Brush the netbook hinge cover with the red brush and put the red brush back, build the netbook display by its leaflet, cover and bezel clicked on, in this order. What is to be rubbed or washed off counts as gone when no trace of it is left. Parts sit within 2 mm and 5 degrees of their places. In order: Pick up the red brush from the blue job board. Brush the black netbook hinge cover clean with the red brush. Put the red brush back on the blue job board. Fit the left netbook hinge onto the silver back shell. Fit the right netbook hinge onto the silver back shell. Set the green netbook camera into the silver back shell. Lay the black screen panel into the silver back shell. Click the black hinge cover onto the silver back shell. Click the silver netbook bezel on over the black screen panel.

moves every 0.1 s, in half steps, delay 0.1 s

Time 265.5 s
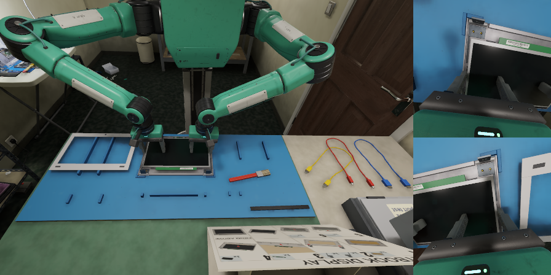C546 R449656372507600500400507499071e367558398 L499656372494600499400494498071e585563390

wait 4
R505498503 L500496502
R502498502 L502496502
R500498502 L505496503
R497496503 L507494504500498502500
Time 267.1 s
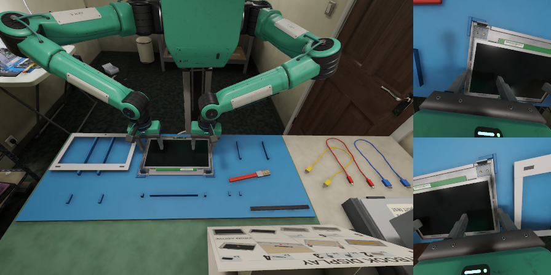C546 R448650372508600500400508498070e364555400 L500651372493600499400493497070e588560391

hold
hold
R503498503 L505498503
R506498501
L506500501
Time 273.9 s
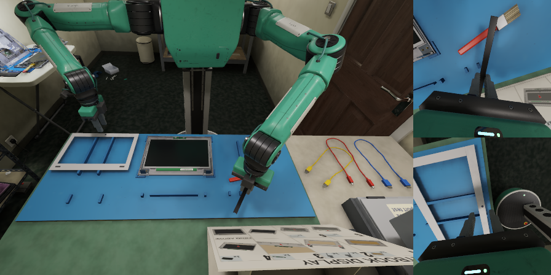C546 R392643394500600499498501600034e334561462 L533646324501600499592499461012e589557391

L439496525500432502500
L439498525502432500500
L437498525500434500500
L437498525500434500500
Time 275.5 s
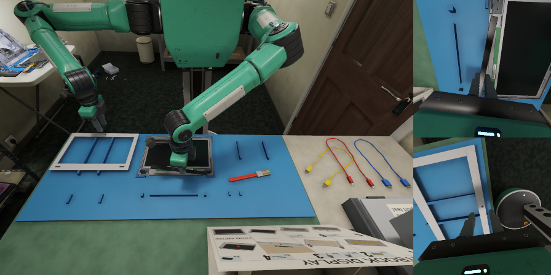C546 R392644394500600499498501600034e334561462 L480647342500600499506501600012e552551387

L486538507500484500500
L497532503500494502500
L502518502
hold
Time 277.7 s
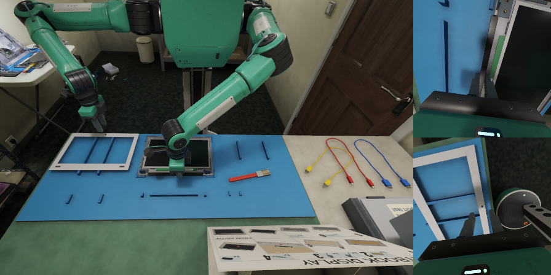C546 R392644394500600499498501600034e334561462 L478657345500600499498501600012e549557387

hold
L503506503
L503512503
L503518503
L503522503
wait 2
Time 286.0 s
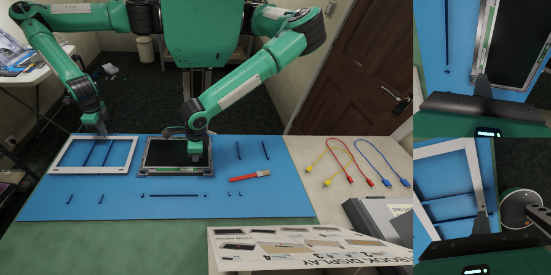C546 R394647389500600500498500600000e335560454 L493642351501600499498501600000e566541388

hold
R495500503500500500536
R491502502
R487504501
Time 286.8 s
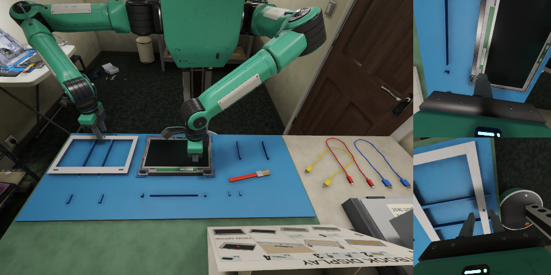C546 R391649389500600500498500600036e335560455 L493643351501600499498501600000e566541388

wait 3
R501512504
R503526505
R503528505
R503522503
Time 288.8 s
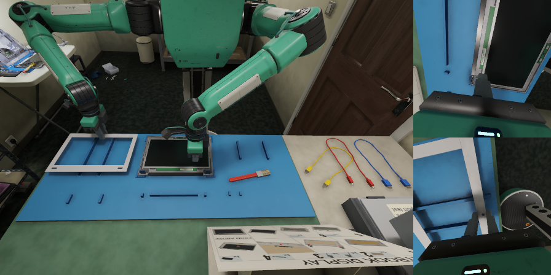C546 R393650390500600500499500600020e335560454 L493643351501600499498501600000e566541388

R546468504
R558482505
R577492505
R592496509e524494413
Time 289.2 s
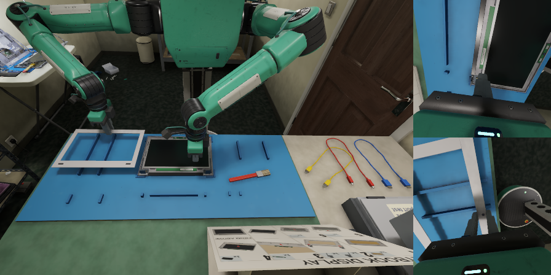C546 R402646390500600500499500600020e336560450 L493642351501600499498501600000e566541388

R608498510
R621498509
R627498510
R627498510e578506374
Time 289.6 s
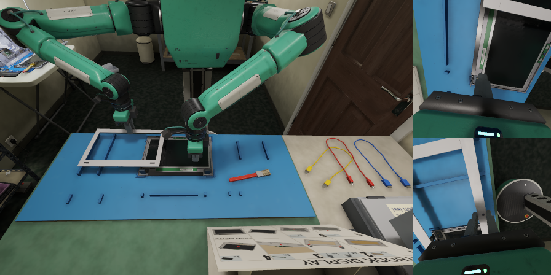C546 R429646392499600500499500600020e348560422 L493643351501600499498501600000e566541388

R625498510e591504377
R624498512e600508385
R621496511e603510398
R612498511
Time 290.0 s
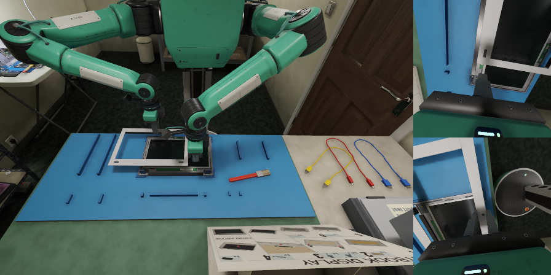C546 R452646393499600500498500600020e362561402 L493642351501600499498501600000e566541388

R593500507
R570506508
R546520504
R532534505498500500500
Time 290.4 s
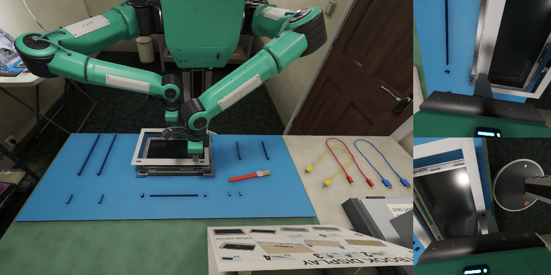C546 R471648394500600500498500600020e383565386 L493643351501600499498501600000e566541388

R518538504
R508532502
R502518502
hold
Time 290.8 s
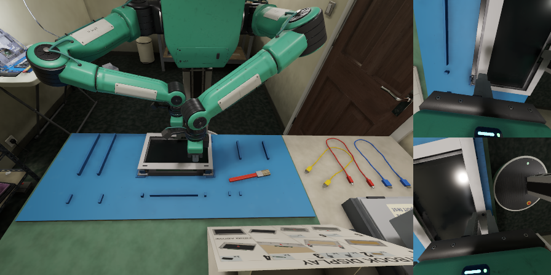C546 R473655394500600500499500600020e387570385 L493643351501600499498501600000e566541388

hold
hold
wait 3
R503500497
R506504493500502500500
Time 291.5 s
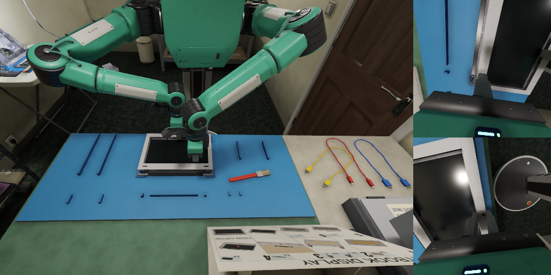C546 R473655394500600500499500600020e386570385 L493643351501600499498501600000e566541388

R505506495
R504506499e509498496
R502506502
R502506502
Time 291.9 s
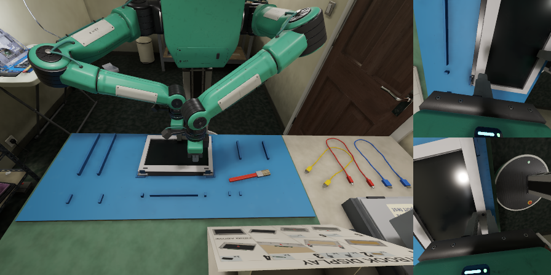C546 R474656393500600500499500600020e388570384 L493642351501600499498501600000e566541388

hold
hold
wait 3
L489504502
L475512501
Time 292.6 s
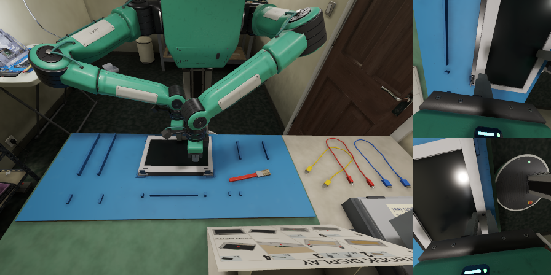C546 R474657393500600500499500600020e387570384 L493643351501600498498502600000e565542388

L453524498
L438530494
L435532498
L445528498498500502500
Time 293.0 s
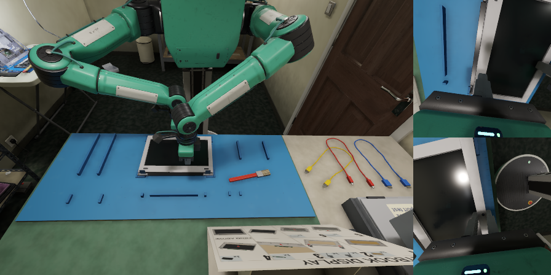C546 R474657393500600500499500600020e388570384 L482648350501600499498501600000e553549387

L462526497
L478524499
L491522502
L500518502
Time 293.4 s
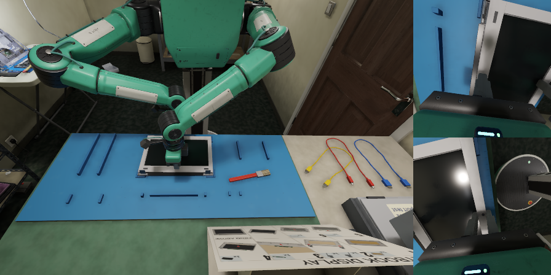C546 R474657393500600500499500600020e388570384 L474654350500600498498502600000e547554387

R502504502 L502518502
R502508502 L502516502
R502514502 L502518502
R502516502 L502524502
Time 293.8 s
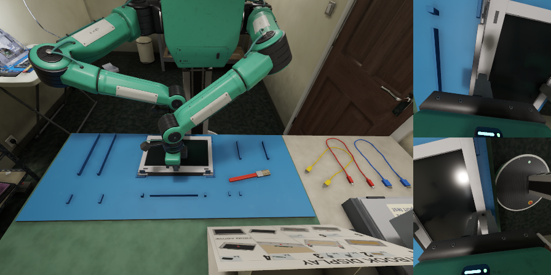C546 R474657393500600500499500600020e388570384 L474656350500600498498502600000e547556387

R502516502
hold
R502512502 L502510502
R502508502 L502498502
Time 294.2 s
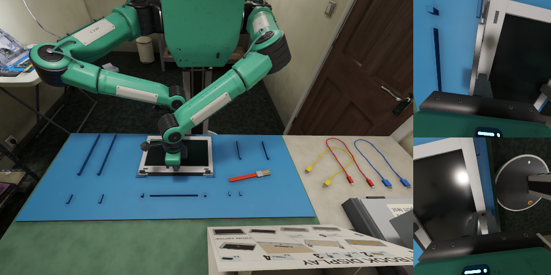C546 R474657393500600500499500600020e388570384 L474657350500600498498502600000e547556387

R502504502 L502480502
R502500502 L502462502
R502496502 L502456502
R502492502 L502466502
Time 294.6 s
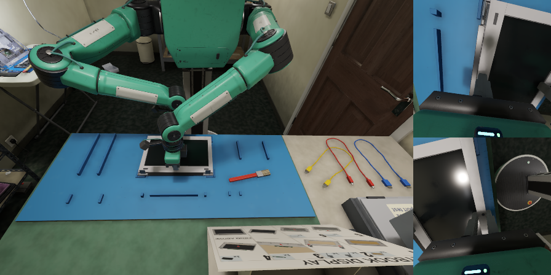C546 R474657393500600500499500600020e388571384 L474652350500600498498502600000e548552387

L502480502
L503492503
hold
hold
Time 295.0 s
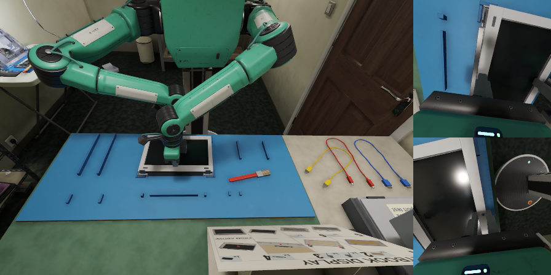C546 R474656393500600500499500600020e387570385 L474649350500600498498502600000e549550387

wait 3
R502500502
R502504502500500500510 L502498502
hold
hold
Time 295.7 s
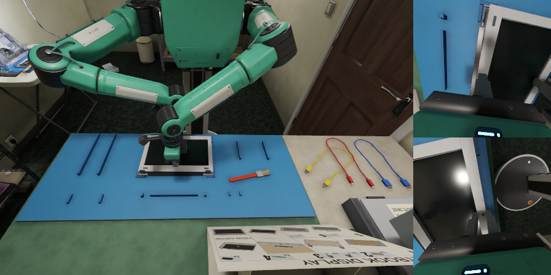C546 R474657393500600500499500600030e387571385 L474649350500600498498502600000e549550387

hold
hold
R502494500
R502490500
R502488502
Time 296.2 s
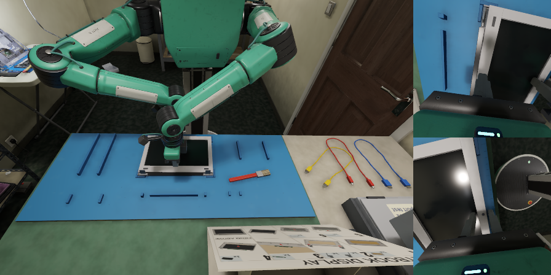C546 R474656393500600500499500600030e387570385 L474649350500600498498502600000e549550387

R502488502
R502490502
hold
hold
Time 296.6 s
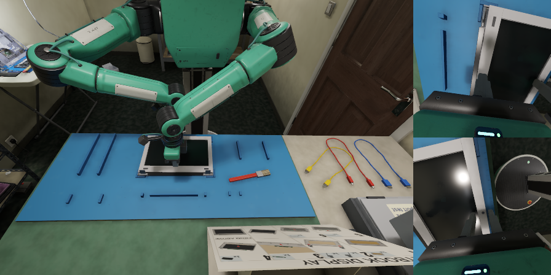C546 R474654393500600500499500600030e387569385 L474649350500600498498502600000e549550387

R502500502500500500470
hold
hold
hold
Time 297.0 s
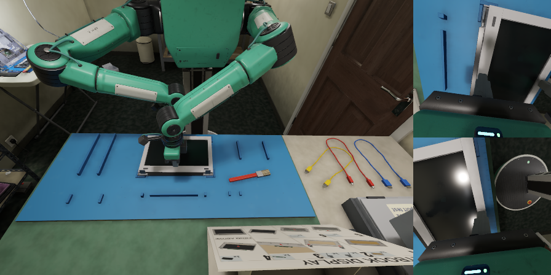C546 R474655393500600500499500600000e387569385 L474649350500600498498502600000e549550387

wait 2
L502508502
L502520502
L499528504
L500528502500502502500
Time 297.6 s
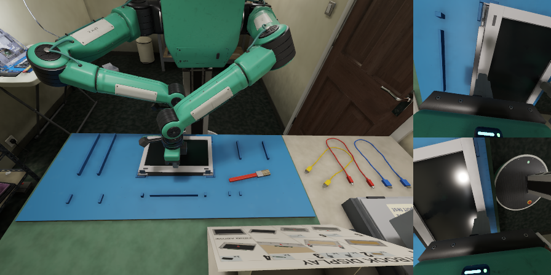C546 R474655393500600500499500600000e387569385 L474653350500600498498502600000e548553387

R500504502498500502500 L502524502
R500510502 L503518503500500500500
R502514502 L502514502
R502514502 L502514502
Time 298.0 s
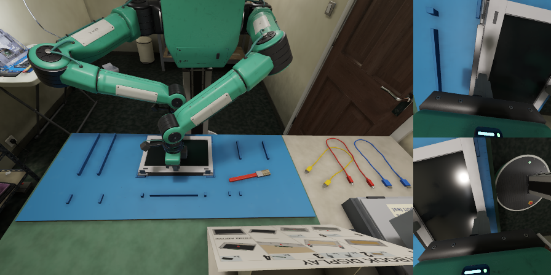C546 R474656393500600499499501600000e387570385 L474656350500600498499502600000e547556387

R502516502 L502520502
R502520502 L502524502
R502520502
hold
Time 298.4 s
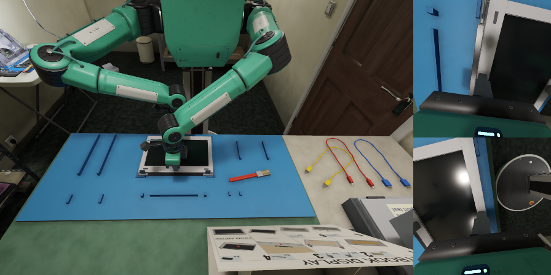C546 R474657393500600498499502600000e387571385 L474657350500600497499503600000e547556387

hold
L502522502
R502512502 L502512502
R502502502 L502498502
R502494502 L502480502
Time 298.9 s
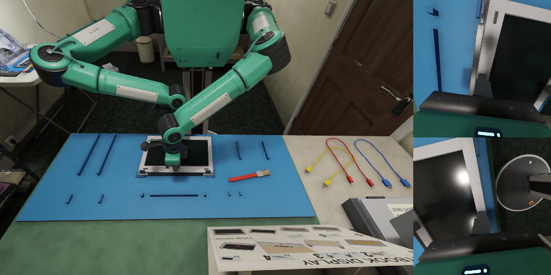C546 R474656393499600499499501600000e387571385 L474657350500600498499502600000e547556387

R502486502 L502464502
R502486502 L501456504
L503464507
L502478502
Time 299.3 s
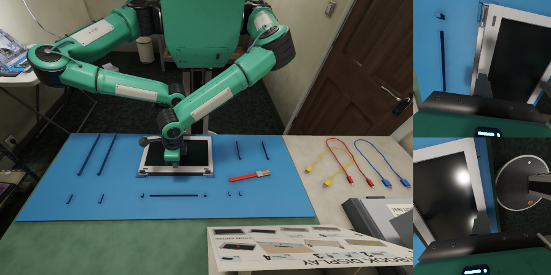C546 R474655393500600499499501600000e387570385 L474649350500600498499502600000e549551387

R502498502
hold
hold
hold
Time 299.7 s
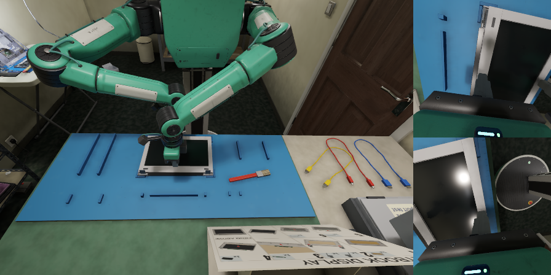C546 R474655393500600499499501600000e387570385 L474649350500600498499502600000e549550387

hold
hold
R502500502500500500530
hold
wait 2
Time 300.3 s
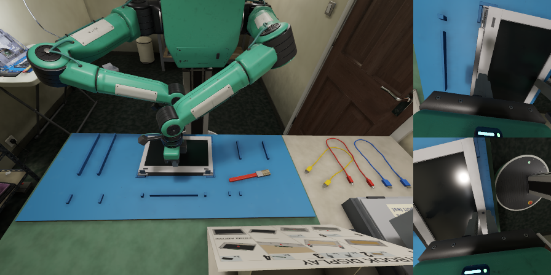C546 R474655393500600499499501600030e387570385 L474649350500600498499502600000e549550387

hold
R502502502
R502506502
R502510502
R502510502e507500497
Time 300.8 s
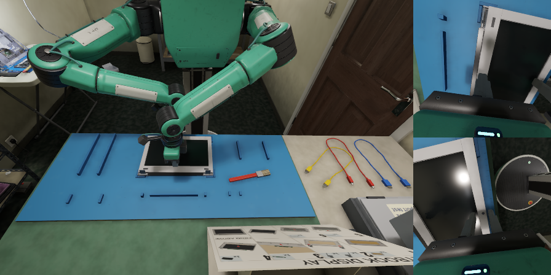C546 R474656393500600499499501600030e387571385 L474649350500600498499502600000e549550387

hold
hold
hold
R502498502500500500470
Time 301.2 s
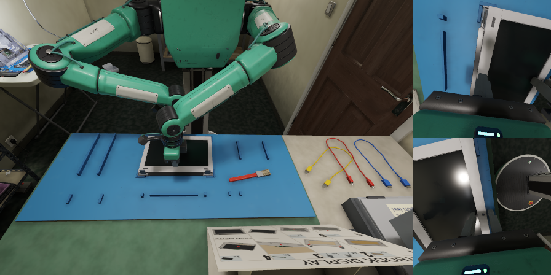C546 R474657393500600499499501600030e388570384 L474649350500600498499502600000e549550387

hold
hold
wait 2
R502494500
R502492500
